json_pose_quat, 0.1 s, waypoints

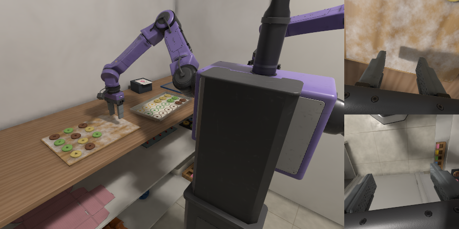R 355 56 267, 0 0 -100, 0 100 0, 94. L 39 638 64, 1 0 -100, -1 100 0, 53. Base. Camera -547 -98 534, 74 50 -46, 57 -82 2
{"right": {"position": [0.355, 0.056, 0.267], "rotation": [0.000, 0.000, -1.000, 0.000], "gripper": 0.094}, "left": {"position": [0.039, 0.638, 0.064], "rotation": [0.005, -0.005, 1.000, -0.001], "gripper": 0.053}, "base": [0.000, 0.000, 0.000]}

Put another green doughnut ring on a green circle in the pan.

{"right": {"position": [0.354, 0.057, 0.267]}, "left": {"position": [-0.036, 0.634, 0.060], "rotation": [0.003, -0.005, 1.000, 0.000]}, "base": [0.000, 0.000, 0.001]}
